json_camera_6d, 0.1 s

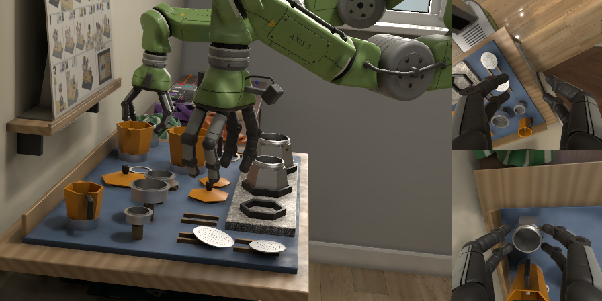R -198 -65 1823, -17 95 27, 98 19 -6, 51, tips 19 -33 147, 18 33 147, -18 33 147, -18 -33 147. L -9 23 1093, -8 96 27, -59 17 -79, 60, tips 19 38 147, 18 -38 147, -18 -38 147, -18 38 147. Base. Camera 1329, 8 -96 -26
{"right": {"position": [-0.198, -0.065, 1.823], "rotation": [0.112, -0.258, 0.960, 0.980, 0.190, -0.063], "gripper": 0.051, "thumb": [0.019, -0.033, 0.147], "index": [0.018, 0.033, 0.147], "middle": [-0.018, 0.033, 0.147], "ring": [-0.018, -0.033, 0.147]}, "left": {"position": [-0.009, 0.023, 1.093], "rotation": [0.806, 0.219, -0.550, -0.586, 0.170, -0.792], "gripper": 0.060, "thumb": [0.019, 0.038, 0.147], "index": [0.018, -0.038, 0.147], "middle": [-0.018, -0.038, 0.147], "ring": [-0.018, 0.038, 0.147]}, "base": [0.000, 0.000, 0.000]}

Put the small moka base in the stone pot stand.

{"right": {"position": [-0.199, -0.065, 1.823], "rotation": [0.112, -0.258, 0.960, 0.980, 0.190, -0.063], "gripper": 0.040, "thumb": [0.019, -0.028, 0.147], "index": [0.018, 0.029, 0.147], "middle": [-0.018, 0.029, 0.147], "ring": [-0.018, -0.029, 0.147]}, "left": {"position": [-0.009, 0.023, 1.093], "rotation": [0.806, 0.219, -0.550, -0.587, 0.170, -0.792], "gripper": 0.060, "thumb": [0.019, 0.038, 0.147], "index": [0.018, -0.038, 0.147], "middle": [-0.018, -0.038, 0.147], "ring": [-0.018, 0.038, 0.147]}, "base": [0.000, 0.000, 0.000]}
